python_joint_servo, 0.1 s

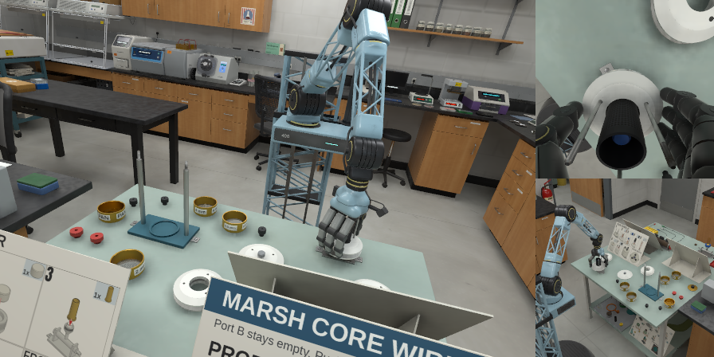R joints -30 41 -12 104 12 37 42, 678 237 66, 0 0 -100, 85 -52 0, 118, tips 0 -74 176, 30 59 178, 0 67 178, -30 60 178. Torso joints 517. Base. Camera 1526 151 619, -89 -17 -43, -24 96 11
arm.servo_j([-0.519, 0.712, -0.201, 1.810, 0.215, 0.639, 0.742])
arm.gripper.move(0.118)
arm.move_thumb(0.000, -0.074, 0.176)
arm.move_index(0.030, 0.059, 0.178)
arm.move_middle(0.000, 0.067, 0.178)
arm.move_ring(-0.030, 0.060, 0.178)
torso.move(0.517)
base.move(0.000, 0.000, 0.000)

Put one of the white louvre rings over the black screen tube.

arm.servo_j([-0.518, 0.714, -0.200, 1.814, 0.216, 0.631, 0.741])
arm.gripper.move(0.103)
arm.move_thumb(0.000, -0.058, 0.178)
arm.move_index(0.030, 0.051, 0.179)
arm.move_middle(0.000, 0.057, 0.179)
arm.move_ring(-0.030, 0.051, 0.178)
